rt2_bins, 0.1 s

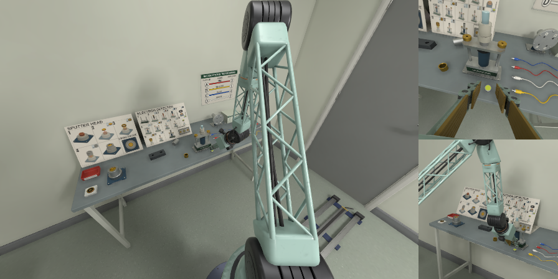R 758 -272 75, 66 6 -75, 9 -100 0, 47. Base. Camera 56 168 776, 69 -39 -61, -49 -87 0

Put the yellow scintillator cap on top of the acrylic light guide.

0 130 128 125 128 128 128 187 128 128 128
